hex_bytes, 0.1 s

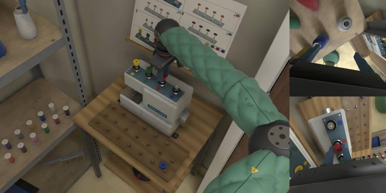R 86 743 704, 0 100 0, -65 0 -76, 26. L -413 455 696, 0 100 0, 100 0 7, 110. Camera 1715, 2 78 63, 100 -2 0

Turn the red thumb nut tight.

8008008057F98017F8A138007FF800800800800000
